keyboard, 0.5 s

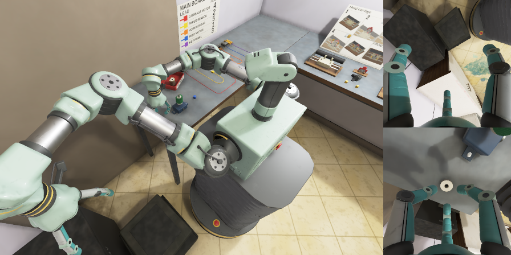R -176 725 612, 0 100 0, 68 -1 -73, 45, tips 0 -31 147, 26 15 146, -26 15 146. L -296 509 82, 0 100 0, 73 0 68, 142, tips 0 82 147, 71 -41 147, -71 -41 147. Base. Camera 787, -1 81 58, 100 1 0

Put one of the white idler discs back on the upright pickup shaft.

R> f25
